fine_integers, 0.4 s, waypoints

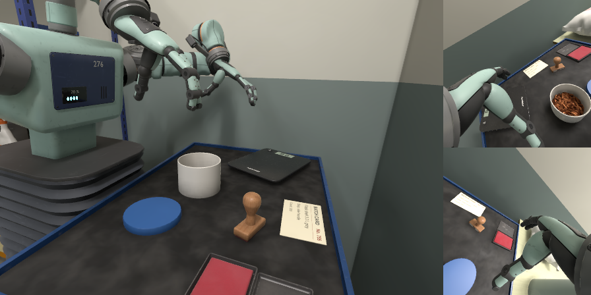R 470 -187 226, 0 1 -100, 96 -29 0, 81, tips 13 -21 96, 18 99 97, 3 102 96. L 461 95 196, -8 -36 -93, -100 6 6, 81, tips 12 31 89, 18 -110 90, 3 -110 91. Camera 663 -473 269, -33 89 -31, 94 35 2
47016,-18729,22572,-25180,-18706,-42,8060,1292,-2149,9624,1758,9884,9698,327,10228,9646,46116,9549,19627,19466,-20356,2940,8060,1240,3118,8914,1780,-11010,8958,332,-11027,9114

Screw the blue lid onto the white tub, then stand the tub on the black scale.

43573,-16814,15005,-28165,-13618,119,8060,1292,-2549,9424,1758,10384,9498,328,10428,9546,45904,7536,12757,15917,-17732,5933,8060,1258,3112,8887,1775,-11071,8973,334,-11053,9070
